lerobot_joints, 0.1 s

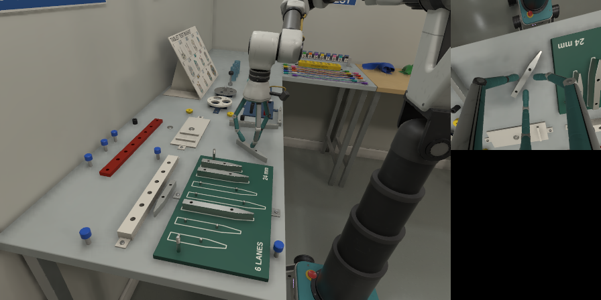R joints 83 50 -116 133 65 -71 41, 396 -155 46, 0 0 -100, 68 73 0, 38, tips 0 -25 200, 22 13 200, -22 12 200. Torso joints 474. Base. Camera 378 591 473, 11 -84 -54, -98 -17 7
{"j1.pos": 83.2, "j2.pos": 50.3, "j3.pos": -115.8, "j4.pos": 132.7, "j5.pos": 64.6, "j6.pos": -70.9, "j7.pos": 40.7, "grip.pos": 22, "thumb_x.pos": 0.0, "thumb_y.pos": -25.1, "thumb_z.pos": 200.0, "index_x.pos": 22.3, "index_y.pos": 13.0, "index_z.pos": 199.6, "middle_x.pos": -22.1, "middle_y.pos": 12.5, "middle_z.pos": 200.1, "t1.pos": 474.4, "forward.pos": 0.0, "left.pos": 0.0, "turn_left.pos": 0.0}

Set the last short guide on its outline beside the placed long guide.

{"j1.pos": 82.4, "j2.pos": 49.6, "j3.pos": -116.0, "j4.pos": 131.7, "j5.pos": 63.9, "j6.pos": -70.6, "j7.pos": 41.1, "grip.pos": 22, "thumb_x.pos": 0.0, "thumb_y.pos": -25.1, "thumb_z.pos": 200.0, "index_x.pos": 22.2, "index_y.pos": 12.9, "index_z.pos": 199.7, "middle_x.pos": -22.0, "middle_y.pos": 12.3, "middle_z.pos": 200.1, "t1.pos": 474.4, "forward.pos": 0.0, "left.pos": 0.0, "turn_left.pos": 0.0}
